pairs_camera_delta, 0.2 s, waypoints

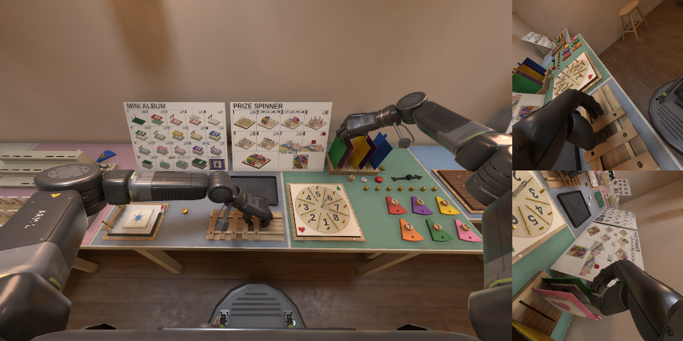R 362 -135 697, -2 20 98, -100 -3 -1, 7, tips 15 36 124, 24 58 125, 6 58 125, -10 40 66, -22 39 60. L 3 187 608, 0 67 75, -100 -1 1, 27, tips 15 -25 124, 24 -68 126, 6 -68 125, -10 -40 66, -22 -39 59. Base. Head 0 47. Camera 604, 0 -66 -75

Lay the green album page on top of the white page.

R: position x=+0 y=+11 z=+11 rotation rx=+0.1 ry=-0.2 rz=+0.3 thumb thumb_x=+0 thumb_y=+0 thumb_z=+0 index index_x=+0 index_y=+0 index_z=+1 middle middle_x=+0 middle_y=+1 middle_z=+0 ring ring_x=+0 ring_y=+0 ring_z=+1 little little_x=+0 little_y=+0 little_z=+0 | L: position x=-1 y=+3 z=+4 rotation rx=+0.3 ry=-0.3 rz=-0.2 grip=+1 index index_x=+0 index_y=-1 index_z=-1 middle middle_x=+0 middle_y=+0 middle_z=+0 ring ring_x=+0 ring_y=+0 ring_z=+0 little little_x=+0 little_y=+0 little_z=+0 | base forward=+0 left=+0 turn_left=+0.0
